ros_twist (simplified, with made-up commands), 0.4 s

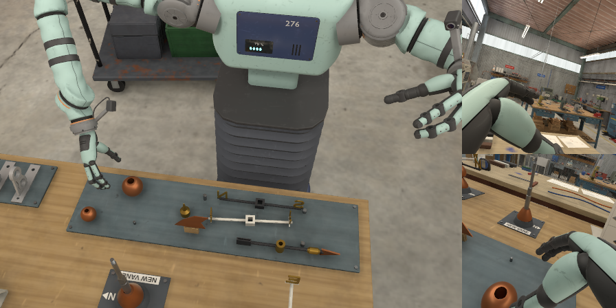R 361 -373 105, 4 49 -87, 100 -6 1, 72, tips 13 -3 105, 20 81 105, 5 81 105. L 505 195 564, 34 -89 -29, -88 -20 -42, 81, tips 13 10 103, 18 -89 104, 3 -89 105. Base. Camera 944 23 997, -61 -9 -79, -15 99 0

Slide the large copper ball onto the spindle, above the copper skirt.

right_twist: {linear: {x: -0.033, y: 0.016, z: -0.061}, angular: {x: 0.01, y: 0.02, z: 0.00}}
right_gripper: {position: 0.072}
right_thumb: {thumb_x: 0.000, thumb_y: 0.000, thumb_z: 0.000}
right_index: {index_x: 0.000, index_y: 0.000, index_z: 0.000}
right_middle: {middle_x: 0.000, middle_y: 0.000, middle_z: 0.000}
left_twist: {linear: {x: 0.001, y: 0.000, z: 0.000}, angular: {x: 0.00, y: 0.00, z: 0.00}}
left_gripper: {position: 0.081}
left_thumb: {thumb_x: 0.000, thumb_y: 0.000, thumb_z: 0.000}
left_index: {index_x: 0.000, index_y: 0.000, index_z: 0.000}
left_middle: {middle_x: 0.000, middle_y: 0.000, middle_z: 0.000}
cmd_vel: {linear: {x: 0.000, y: 0.000}, angular: {z: 0.000}}
